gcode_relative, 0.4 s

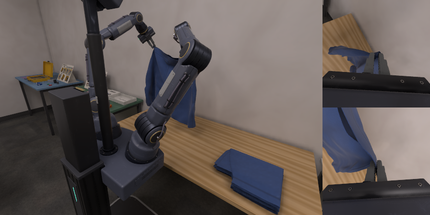R 537 -128 1358, 73 6 -68, 67 -24 70, 4. L 548 209 1427, 69 -3 -72, 61 -51 60, 9. Base. Camera -385 -612 1458, 73 57 -38, 62 -78 2

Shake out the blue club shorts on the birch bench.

T1 G91 G1 X8.1 Y-2.6 Z26.3 A-6.9 B0.8 C3.5 S5.1
T2 G91 G1 X3.2 Y4.4 Z-10.0 A-10.7 B0.8 C11.7 S5.9
